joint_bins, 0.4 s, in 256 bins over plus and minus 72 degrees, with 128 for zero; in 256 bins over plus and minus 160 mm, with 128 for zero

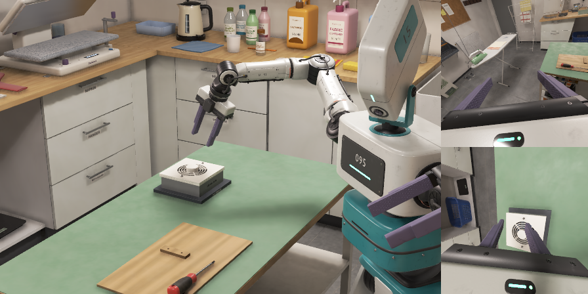R joints 40 115 -41 96 -90 74 142, 332 -689 166, 21 -35 -91, -47 79 -41, 60. L joints 0 82 65 100 -78 94 -11, 402 492 425, 85 -26 -46, -34 -94 -9, 128. Torso joints 336. Base. Camera 1040 1417 993, -32 -88 -36, -94 35 -1

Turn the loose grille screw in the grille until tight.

134 141 120 149 112 112 115 119 128 128 128 128 128 128 128 255 128 128 128 128
